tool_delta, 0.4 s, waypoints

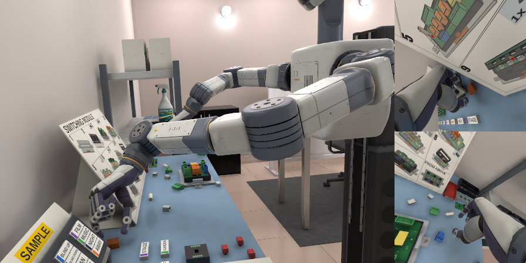R -92 252 1154, 0 100 0, -99 0 15, 18, tips 15 24 124, 15 70 125, 6 43 74, -10 40 66, -22 39 60. L -202 311 583, 16 85 -51, 96 0 30, 20, tips 15 -22 124, 15 -71 125, 6 -43 74, -10 -40 65, -22 -39 59. Base. Camera 351, -1 18 98, 100 6 0

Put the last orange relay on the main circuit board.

R500500500500500500499t500500500i500500500m500500500r500500499l500500500 L514501521500500500501t501500500i500500500m500500500r500500500l500500500
